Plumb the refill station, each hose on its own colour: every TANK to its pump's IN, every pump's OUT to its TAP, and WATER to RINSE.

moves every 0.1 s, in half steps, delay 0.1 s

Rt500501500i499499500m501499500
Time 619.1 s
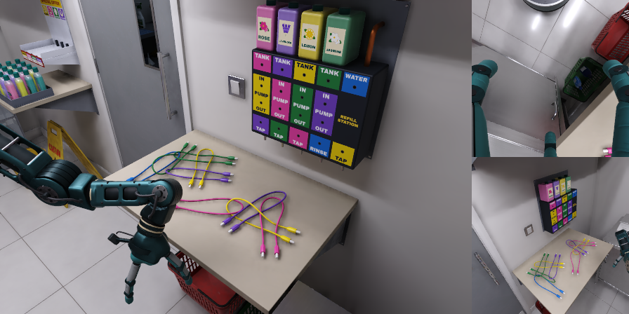C535 R446687379500600500564500577148t500416653i573542653m427542653e392627400

Rt500507501i491495501m509495501
Rt500526506i474485506m526485506
Rt500541507i472484505m528484505
Rt500542503i472484502m528484502
Rt500546493i475485498m525485498
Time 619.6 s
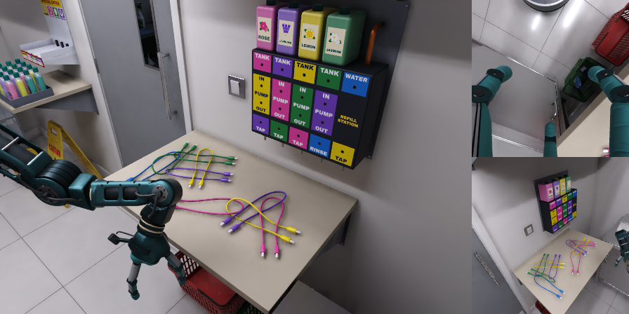C535 R446687379500600500564500577090t500449659i547527658m453527658e392627400

Rt500546482i480489496m520489496
Rt500543473i486492495m514492495
Rt500536466
Rt500527469
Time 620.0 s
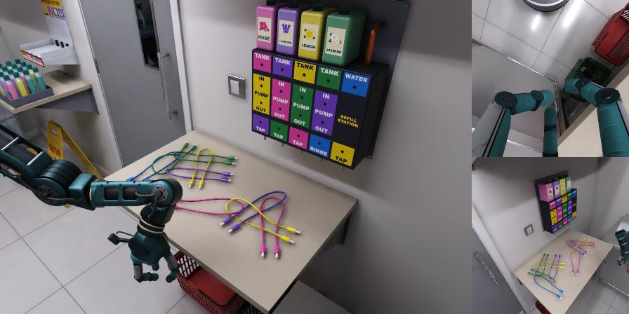C535 R446687379500600500564500577025t500508637i524514653m476514653e392627400

Rt500517479
Rt500507486
Rt500502493
Rt500500495
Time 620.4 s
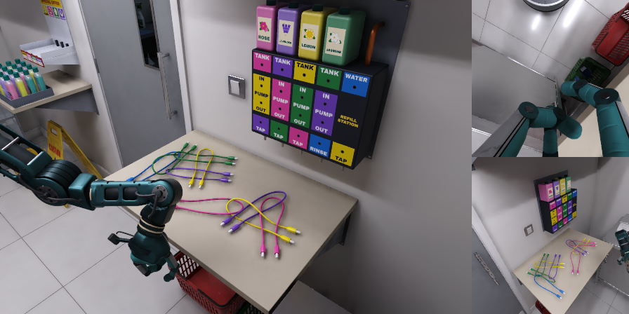C535 R446687379500600500564500577037t500530608i522513652m478513652e392627400

R505502507501502496500
R514504519501508488500
R529510545499518473500
R544514575500528459500
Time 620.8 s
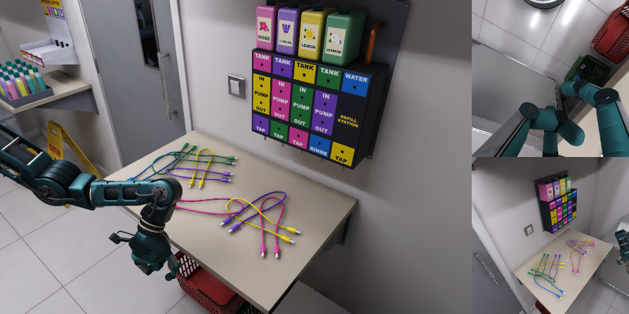C535 R448687381506600500567496575037t500529605i522513652m478513652e390628402

R548514600500540451500
R543510615502550449500t500500501
R530508621506556454500
R514506619506558460500t500500501
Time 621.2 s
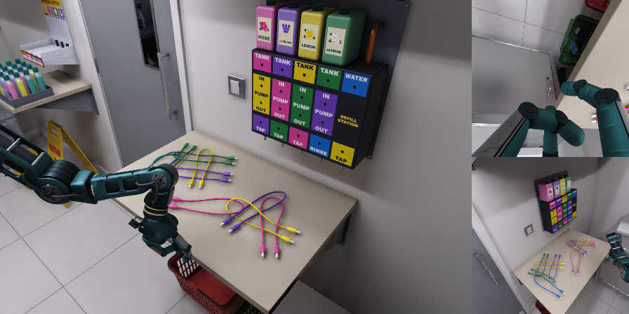C535 R458690402538592494580471552037t500529605i522513652m478513652e384634412

R498504616507560467500t500500501
R484504613508560471500
R472502613511560478500
R462500615512562482500
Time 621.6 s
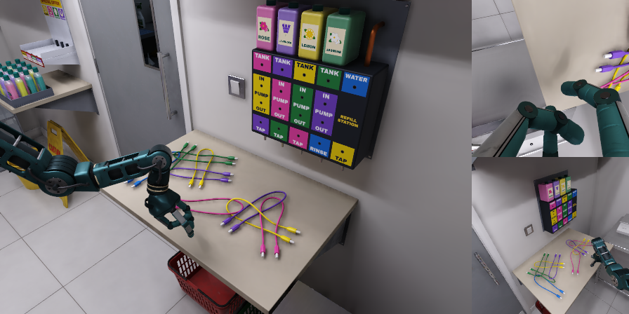C535 R457690426552583479585450515037t500530606i522513652m478513652e379637423

R453498615511564486500
R447496618511564488500
R443494617513564488500
R441494616513566488500
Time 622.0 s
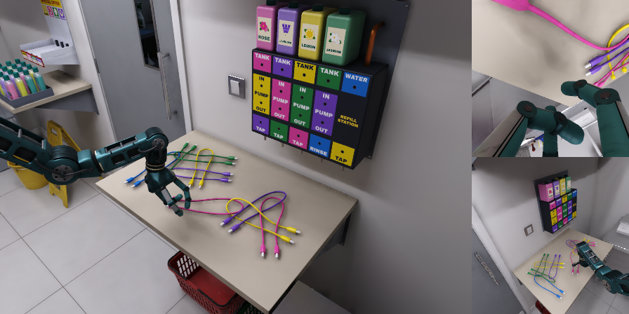C535 R447690449547580462577442474037t500530606i522513652m478513652e376634436

R445494605515560489500
R457494589515552487500
R470498563513540488500
R484500539510526492500
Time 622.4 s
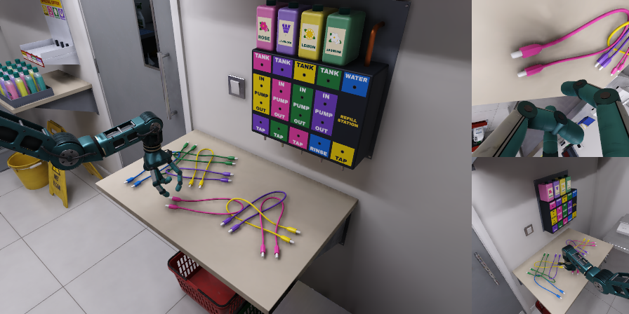C535 R437689470537580453554440441037t500529606i522513652m478513652e374631445

R492500521507512497500
R496500507502504498500
hold
R500500498500500500500
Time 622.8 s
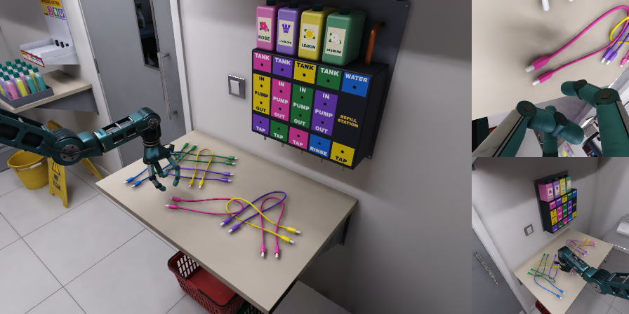C535 R435689473535581452547441435037t500530606i522513652m478513652e373631446

hold
B503500497
B510500488
B520500474
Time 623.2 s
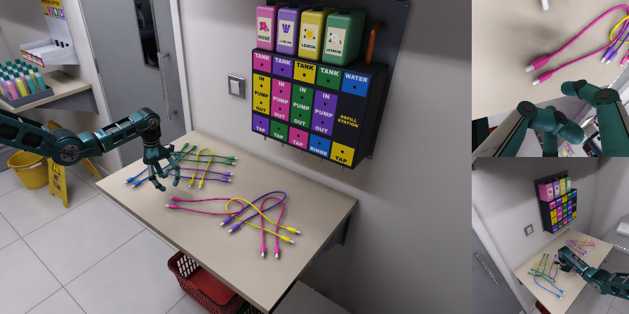C535 R435689473534581452547441434037t500530606i522513652m478513652e375631447

B531499460
R507504504 B540498449
B548497439
R506504499 B555497432
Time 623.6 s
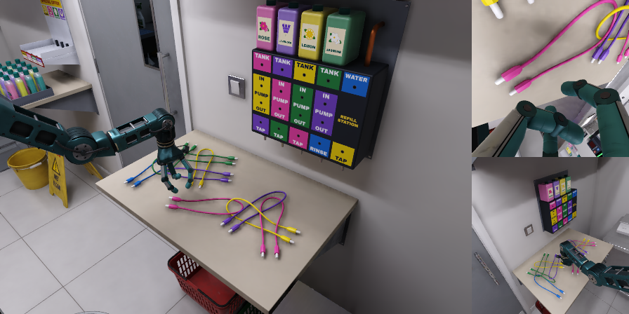C535 R453688468529581448539441429037t500529606i522513652m478513652e392631449

B560496426
B563495421
B564495419
B565495420
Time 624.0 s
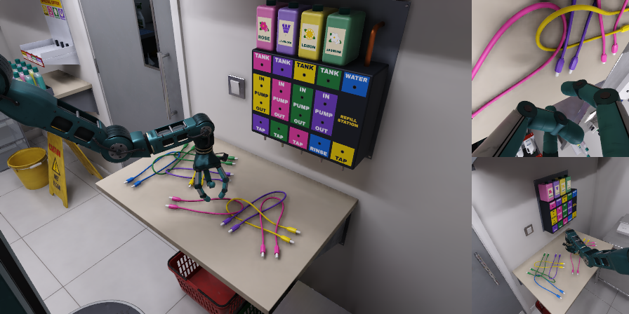C535 R485689453517581443523441423037t500530606i522513652m478513652e422631448

B564495423
B560496427
B553496435
B546497442
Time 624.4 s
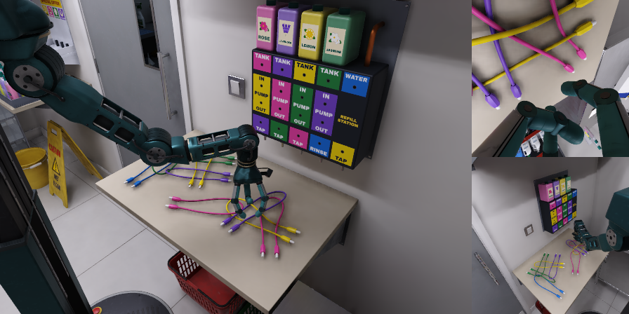C535 R513689433504581441506441419037t500529606i522513652m478513652e449631442

B538498452
B529498466
R496496501 B519499477
R497496504 B509499490
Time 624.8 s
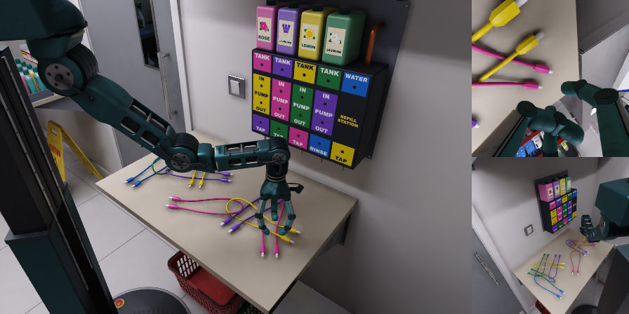C535 R527689417496581441495441419037t500530606i522513652m478513652e463631436

R497496505
hold
hold
hold
